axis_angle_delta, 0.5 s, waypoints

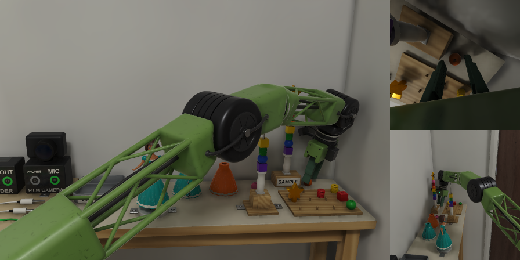R 1160 -6 13, -1 24 -97, 100 5 0, 39. Base. Camera 173 -495 465, 68 68 -27, 71 -70 1

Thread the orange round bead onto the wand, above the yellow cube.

position: -0.1 0.1 -1.8; rotation: 0.48 0.52 -0.71 0.7; gripper: 3.0
base: 0.0 0.0 0.0
